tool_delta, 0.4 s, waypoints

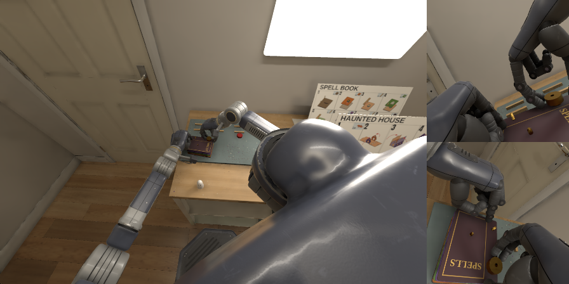R -18 558 463, 1 100 0, -84 1 54, 34, tips 15 22 124, 24 72 125, 6 71 125, -10 40 66, -21 39 59. L -116 566 465, 26 77 59, 1 61 -79, 0, tips 21 -44 80, 17 -48 125, 6 -43 74, -10 -40 66, -22 -39 60. Base. Head -41 52. Camera 627, 0 79 62, 100 0 0

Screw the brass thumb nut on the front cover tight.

R498501499499500407501t499500500i501500500m500500500r500500500l500500499 L499502502500500500501t500500500i500502499m500500500r500500500l500500501 B500500500 E500500
